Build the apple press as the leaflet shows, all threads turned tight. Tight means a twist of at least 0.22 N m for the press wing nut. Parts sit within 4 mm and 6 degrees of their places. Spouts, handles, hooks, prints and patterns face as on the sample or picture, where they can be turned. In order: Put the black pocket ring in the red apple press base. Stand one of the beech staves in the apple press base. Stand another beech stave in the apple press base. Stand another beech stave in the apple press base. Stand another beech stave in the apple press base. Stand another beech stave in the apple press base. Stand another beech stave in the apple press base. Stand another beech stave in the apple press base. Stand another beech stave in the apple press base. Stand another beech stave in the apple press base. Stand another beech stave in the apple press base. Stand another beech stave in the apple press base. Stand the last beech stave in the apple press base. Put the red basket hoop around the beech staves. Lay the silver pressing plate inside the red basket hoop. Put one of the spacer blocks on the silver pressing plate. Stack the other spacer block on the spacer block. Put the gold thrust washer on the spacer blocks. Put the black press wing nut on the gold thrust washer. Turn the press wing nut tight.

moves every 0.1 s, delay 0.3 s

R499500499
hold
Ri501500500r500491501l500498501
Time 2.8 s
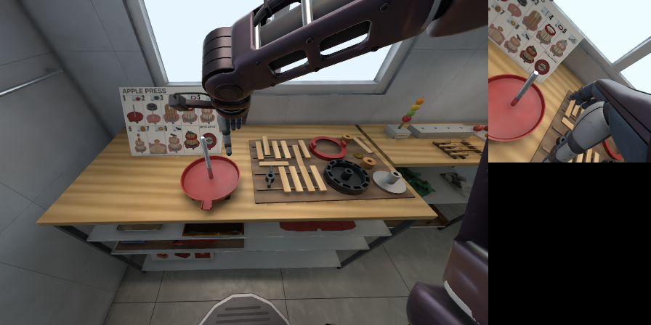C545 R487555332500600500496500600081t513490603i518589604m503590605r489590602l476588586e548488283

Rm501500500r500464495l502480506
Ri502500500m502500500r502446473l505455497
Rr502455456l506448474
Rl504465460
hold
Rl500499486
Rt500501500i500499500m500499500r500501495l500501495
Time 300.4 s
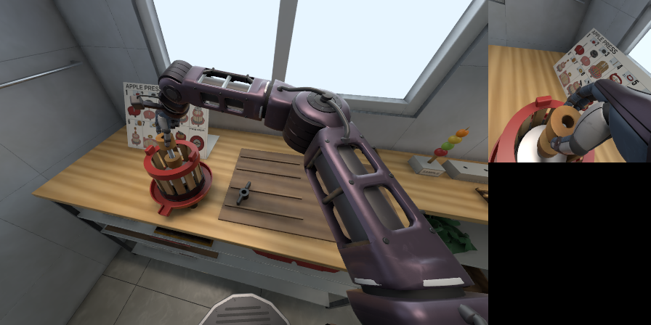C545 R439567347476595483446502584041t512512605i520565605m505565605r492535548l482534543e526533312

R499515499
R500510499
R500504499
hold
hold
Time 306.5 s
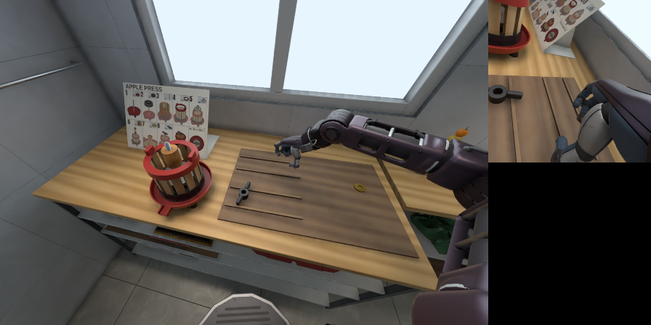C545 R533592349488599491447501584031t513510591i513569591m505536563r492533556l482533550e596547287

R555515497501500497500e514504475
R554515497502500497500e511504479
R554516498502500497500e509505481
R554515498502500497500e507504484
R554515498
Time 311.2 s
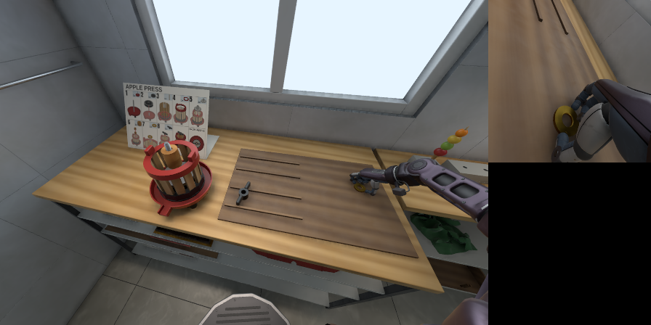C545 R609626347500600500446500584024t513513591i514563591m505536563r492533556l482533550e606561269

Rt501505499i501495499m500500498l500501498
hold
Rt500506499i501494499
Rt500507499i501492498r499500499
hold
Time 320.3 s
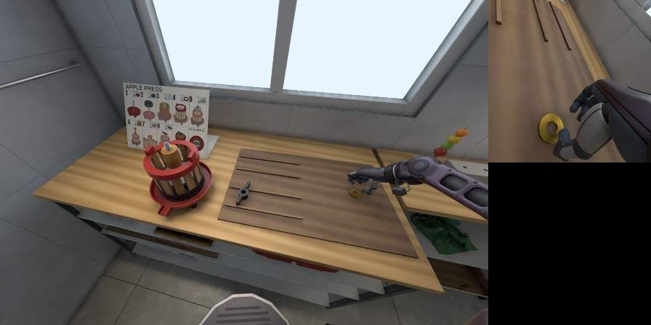C545 R601619343500600500446500584022t513516592i513563592m505537562r492534555l482533550e610557261

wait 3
R499500498
R499503497
R499506495
R499507495
R499507495
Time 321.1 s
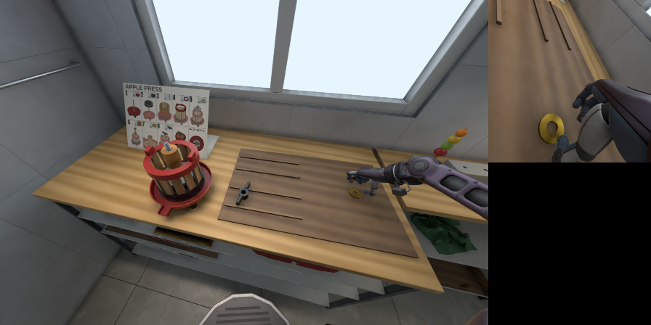C545 R601619342500600500446500584029t512511591i513568591m505537562r492534555l482533550e610557261

R499508496
R498508497
R499508499
R499507500
R499504500
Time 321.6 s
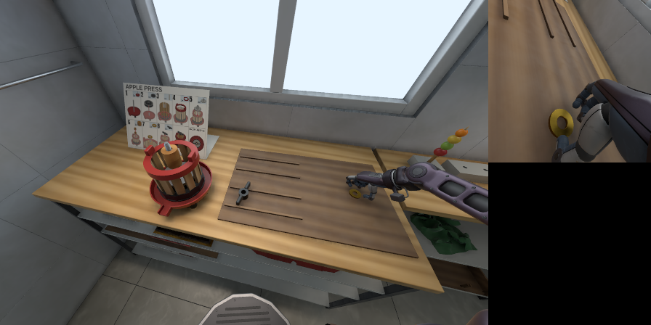C545 R601624340500600500446500584029t512511591i513568591m505537562r492534555l482533550e610558260

hold
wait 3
R499501500
hold
R499502499
R499502499t501500500
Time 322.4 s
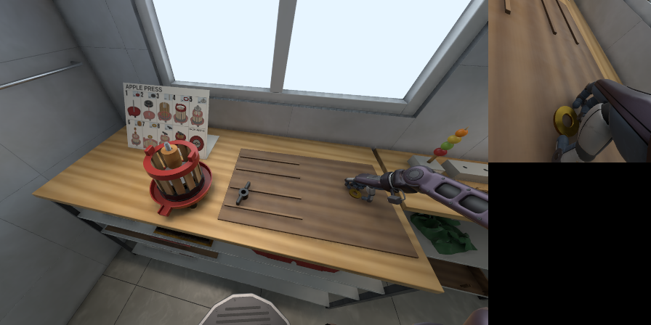C545 R601626340500600500446500584029t512511591i513568591m505537562r492534555l482533550e610559260

hold
hold
Rt501505500i500495500
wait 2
Ri501495501
Rt501500500i500499500
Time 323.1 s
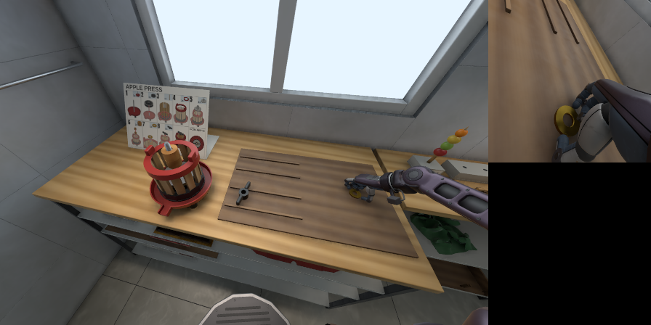C545 R601626340500600500446500584027t513512590i513566591m505537562r492534555l482533550e610559261

Rt500502499i500496499m500500498r500500498l500500498
Rt500503499m500500497
Rt500504499i500496499r500500497
Rm500500497l501500498
Ri501496500m500500497r500500498
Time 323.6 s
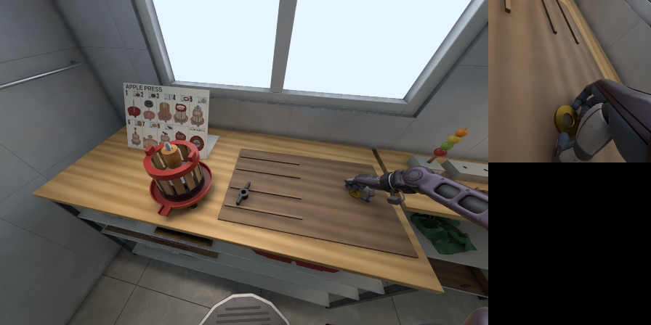C545 R601627340500600500446500584023t513514590i514563591m505537561r492534555l482533549e610559261

Rr500500498l500500498
hold
R499500499m500500497r500500498l500500498
R499498499
R499496500
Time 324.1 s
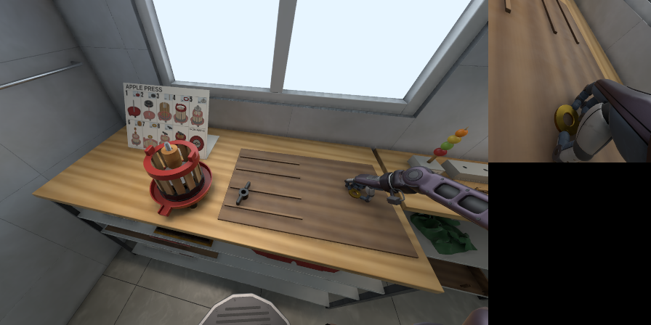C545 R601627340500600500446500584022t513515590i514563591m505537557r492534551l482533547e610559261

R499493500i500495499m500501499r500501498l500501499
R499491500t500504500i500495499
R499490500
R499493500r499501499l500501499
Rt501502499i500497499m500499501r499501500
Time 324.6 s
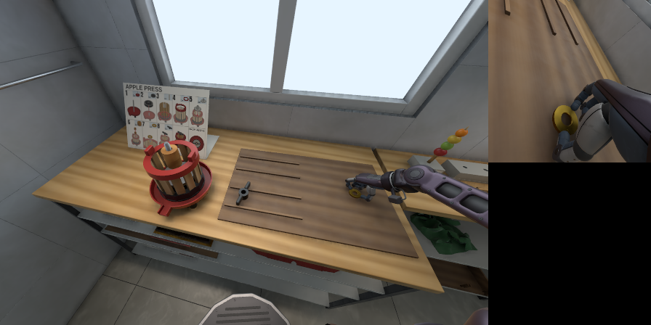C545 R601625340500600500446500584022t513516590i514562591m505537554r492534549l482533545e610558260

R499499499m500499502r500500501l500500501
R499499499r500500502
Rm500500502
R499496500
R499489500
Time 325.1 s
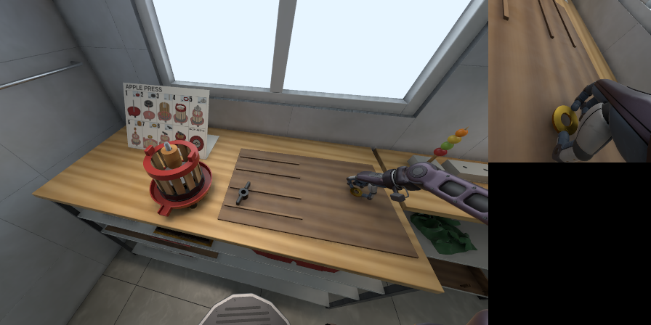C545 R601623340500600500446500584021t513516591i514562591m505537555r492535549l482534544e610558260

R499483500
R499481499
R498484499
hold
R499496500
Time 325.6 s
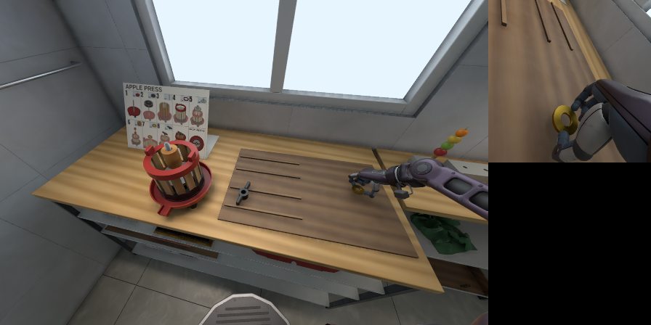C545 R601618340500600500446500584022t514516591i514562591m505537557r492535550l482534545e610557259

hold
hold
R481494501500499500500
R463489502500498500500
R450484503500498500500
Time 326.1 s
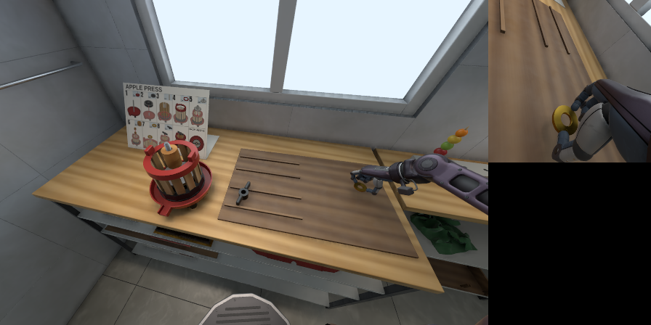C545 R601615340500600500446500584022t514516591i514562591m505537557r492535550l482534545e611555258

R446483503500498500500
R443482504500497500500
R443482504500497500500t500503499i501496499
R443482504500497501500
R444483503499497501500t500504499i501495499m500500499r500500499e491497524
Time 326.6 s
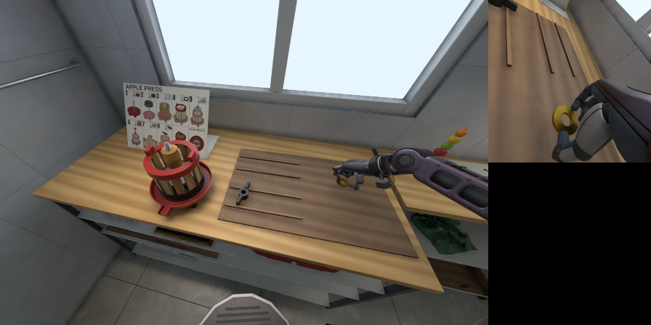C545 R581609342500600500444500583022t514516591i514562591m505537557r492535550l482534545e610555259

R444483504m500500498l500500499
R443482504500498500500
R444483503500497501500t499503499i500496499
R444482503500497501500
R444482503500497501500t500502499i500497499m500500501r500500501l501500501e477496534
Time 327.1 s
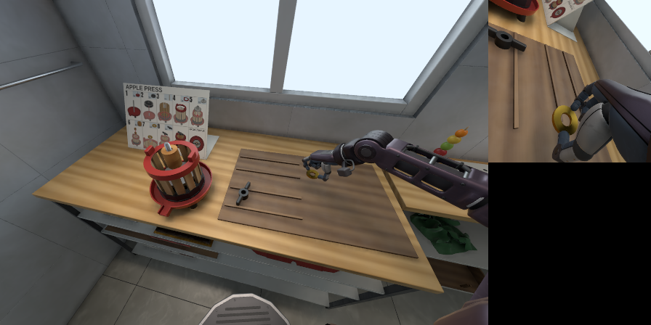C545 R553601344500600499440500580021t513516591i514562592m505537555r492535549l482534545e606554270

R444482504500497500500m500500502e474491535
R443483503500497500500t501502500i500497500e470493535
R444483503500498500500t501502500i500498500l500500501e467493534
R446483503500498501500t501504501i500496501m500500506r500499506l500499505
R464488502t501504500i501496500
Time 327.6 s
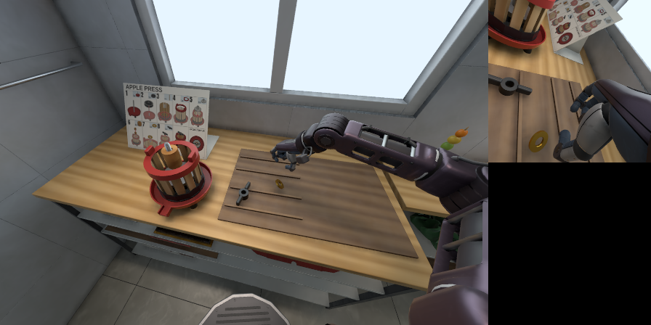C545 R524591346499600499436500577018t513518590i514559591m505537556r492535550l482534545e595553287

R485495500500499500500t501504500i501496500
R499499499t501503500i501495500
Rt500503500i500495500
Rt500500501i500495500
Rt499497500i500495500
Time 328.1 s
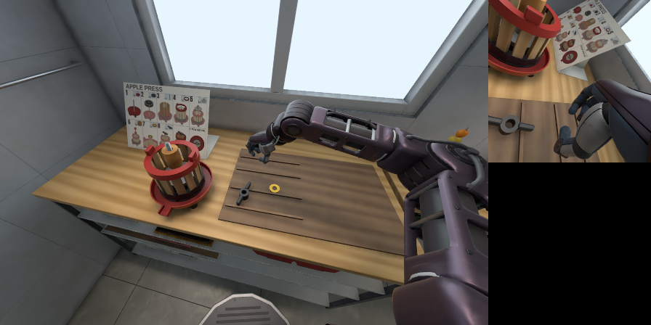C545 R507586347499600499434500575011t514522590i515554591m505537562r492534556l482533550e583550300

Ri501495500
Ri501495500
Rt500499500i500495500
Rt501502500i500499500
Rt501505499i501498498m500500498r500500498l500500498
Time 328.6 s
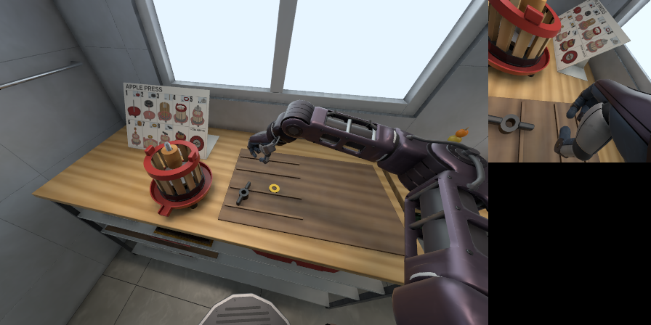C545 R507586347499600499434500575008t514521591i516547592m505537562r492534556l482533550e583550300

Rt500505500i500498500m500499500r500499500l501500500
Rt500505500i500498500m500500501
Rt500505501m500500501r500500501l500500501
R500501499500499500500t501500500i499507500
R506512499500494500500t499488501i497522500
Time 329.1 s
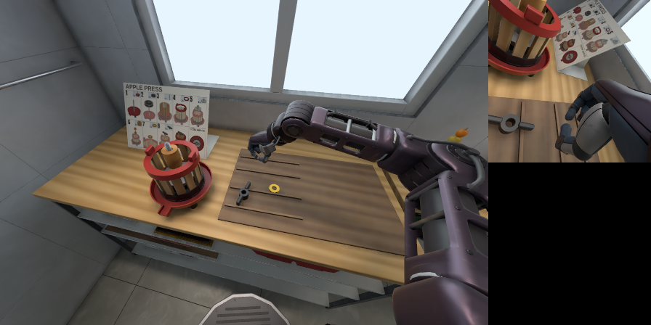C545 R507586347499600499434500575002t514525590i516543591m505536562r492534555l482533550e583550299

R515525499501488500500t498483500i497524500
R521534499501483499500t497486500
R523538498501481499500t499492499
R523539498500481500500
R523539498500481500500i500501500
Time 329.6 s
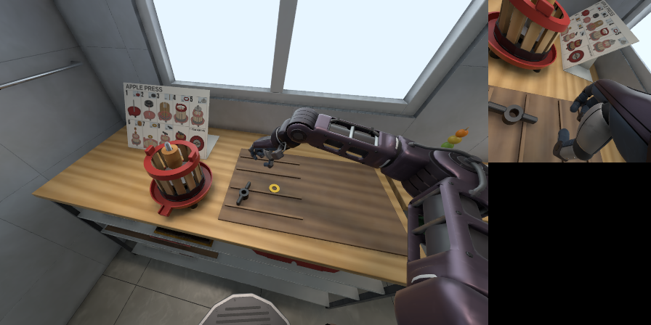C545 R511593347499600499426500567022t513516591i513563592m505537562r492534556l482533550e585553298

R522537499501481499500
R520533499501483499500
R513520499501489500500
R505508499
hold
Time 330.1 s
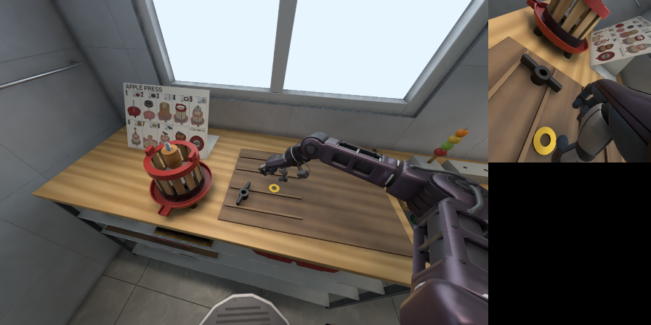C545 R523612346500600500408500539029t513511591i513568591m505537562r492534556l482533550e590563292

hold
R498507499500500499500
R498516499
R499519499
R499517499e498504501
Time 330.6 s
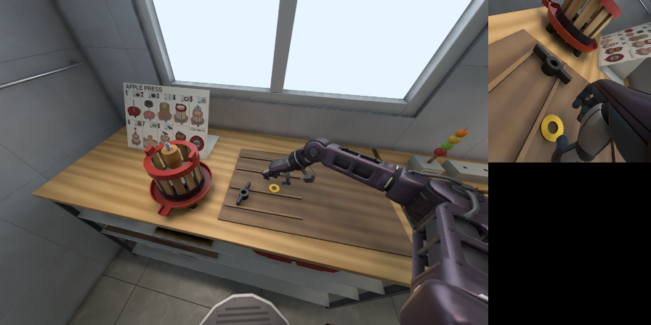C545 R525616346500600500406500533029t513511591i513568592m505537562r492534556l482533550e591565291

R499514499
R499510499
R499506499
hold
hold
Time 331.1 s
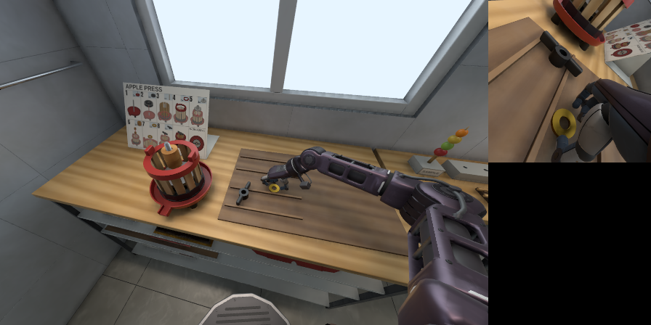C545 R525625346500600500406500533029t513511591i513568592m505537562r492534556l482533550e589568291

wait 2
R500500499
R500501499
R499502499
R499502499
R499503499
hold
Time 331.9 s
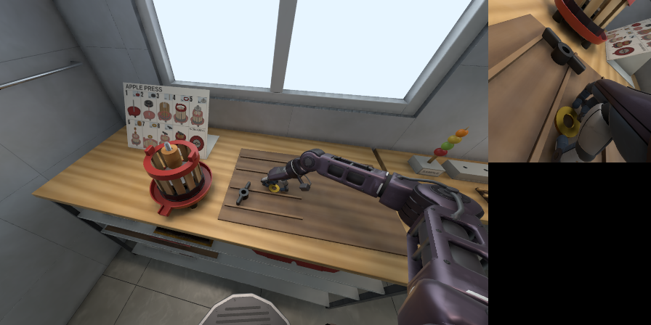C545 R525626346500600500406500533029t513511591i513568591m505537562r492534556l482533550e589569291

hold
Rt501505500i501495500
hold
R499502499
Rt500504500i500495501
Rt500501500i500498500r500500499
Rt500503499i500496499m500500497r500500497l500500498
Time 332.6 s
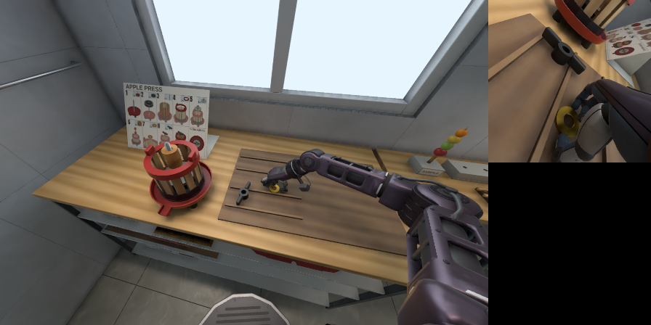C545 R525626346500600500406500533025t513513591i514564591m505537562r492534556l482533550e589569291

Rl501500498
Rt500504499i500496499
Rm500500497r500500498l501500498
Rr500500498
Rm500500497r500500498l500500498
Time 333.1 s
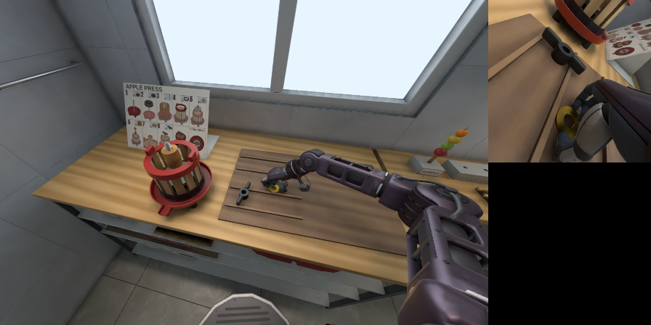C545 R525627346500600500406500533023t513514590i514563591m505537560r492534553l482533549e589569291

hold
R500499499i501495500m500500497r500500498l500500498
R500498499
R499496500
R499493500
R499491499m500501500r500501499l500501499
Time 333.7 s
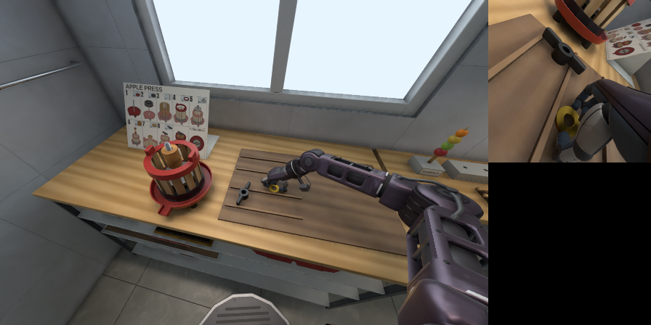C545 R525626346500600500406500533023t513515590i514563591m505537555r492534550l482533546e589569291

R499491498500502499500t500504499i500495498
R499493497500507500500
R498496495500511500500
R499499494500514500500t500504499r499501499
R498500493500515500500
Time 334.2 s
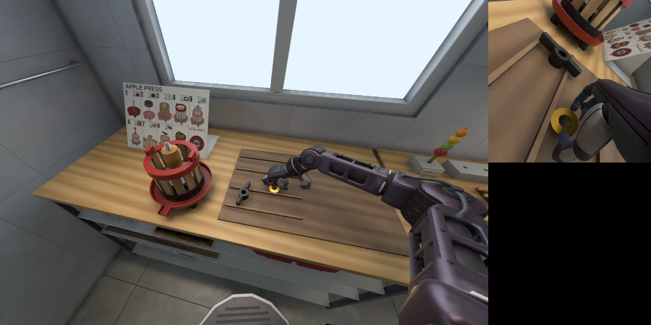C545 R525623346501600500406501535022t513516590i514562592m505538554r492534549l482534544e590568291

R499500493500516500500t500503500i500498500
R498499493500515500500t501502501i500497502m500499508r500499507l500499506
R498500496500510500500t501503501
R499500498t501503500i500497501
Rt501504500i501495500
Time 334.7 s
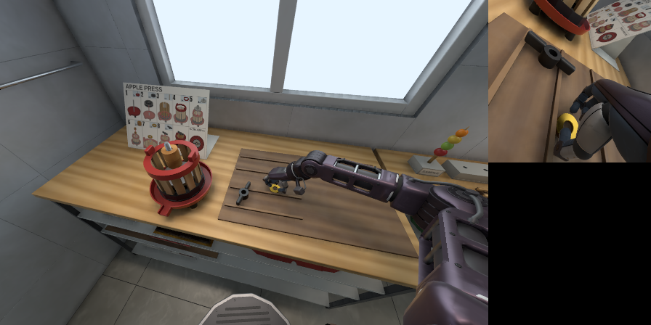C545 R525623343500600500418501557014t513520590i515556590m505538554r491535548l482534544e593566288

Rt500504500
Ri500495500
Rt500503500i500495500
Rt500503500i500495500
Rt500503500i501495500
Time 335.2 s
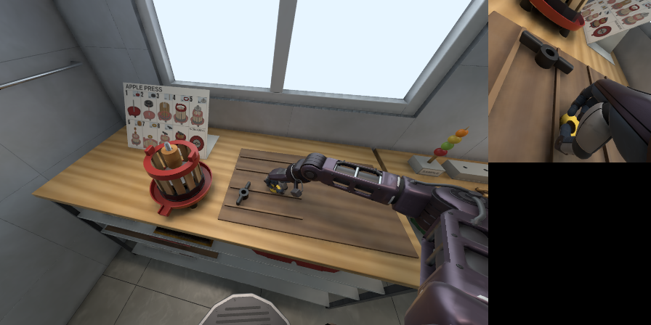C545 R525623343500600500422500562006t515525590i515551592m505537562r491534555l482533550e593567287

Rt500497500i501495500
Rt500501499i500498499
Rt500501500i500498500
R499495501500496500500t500504500
R500488503500490500500t500505500
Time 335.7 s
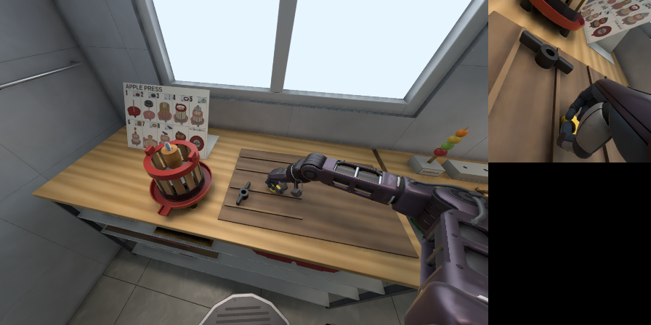C545 R525623343500600500422500562001t515527590i516544592m505537562r491534555l482533550e593567287

R500482505500485500500t500505500
R500480505500484500500t500505500
R500480505500484500500t500504500
R500481505500484500500t500502500i500499499
R499487503500489500500t501502499i501496498m500500499r500500499l501500499
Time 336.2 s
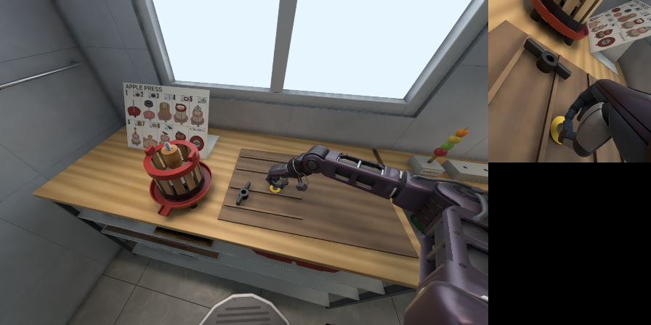C545 R525618344500600500413501550000t515532590i516543592m505537562r491534555l482533550e593565288

R499494501500495500500m500500498r500500498l501500498
Rm500500497
Rt500502498m500500497r500500498l500500498
Rr500500498l500500498
Rt500502499i500498499m500500498
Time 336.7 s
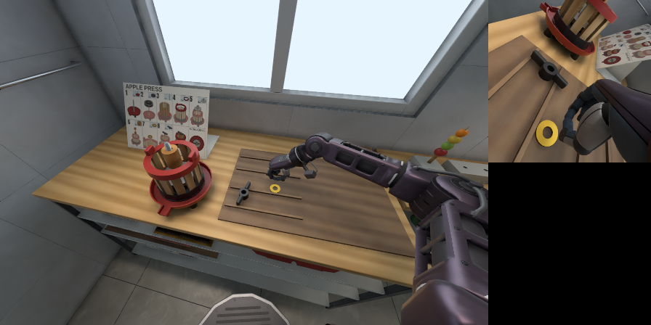C545 R525612346500600500406500533000t515533591i516542592m505537561r491534554l482533549e591563291

Rt500498504i499504505m500499504
Rt500484513i498522514m499503522
Rt498469514i500537514m498527543r500500502l500500501
Rt498464509i502538507m499547541r500500503
Rt500470502i504525500m501546525r500500504
Rt500484499i504512498r500500502l500500501
Rt500493499i503506498m501514500r500500501l500500501
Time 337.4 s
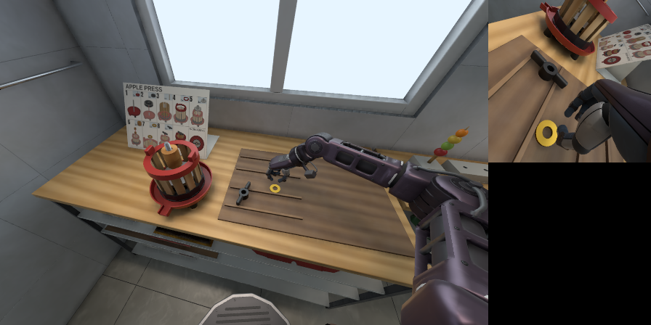C545 R525612346500600500406500533018t514520602i515562606m504539580r492534552l482533547e591563291

Rt499497499m500508500l500500501
Rl500500501
R500500499t500508501i500490501m500491500l501500502
R500504499t500516501i500484501m500488500
R500508499i500485501
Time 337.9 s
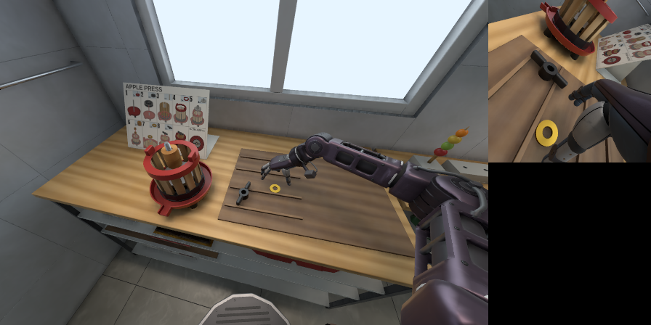C545 R525612346500600500406500533081t513491604i520588604m505588605r492534555l482533549e591563291

R500510499t500511500i500488500m500489500
R500510499t500504500i500495500m500489500
R500510499t500506500i500495500m500495500
R500509499m500495500
R500509499501499500500t500505500m500499500l500500499
